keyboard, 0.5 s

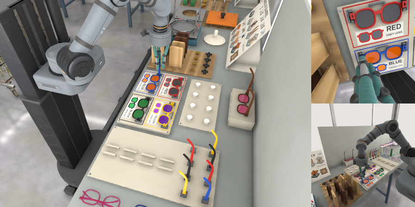R 23 695 949, 1 100 0, 23 0 -97, 16. Camera 768, 0 72 70, 100 0 0

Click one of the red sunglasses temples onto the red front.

> d1 r86 s6
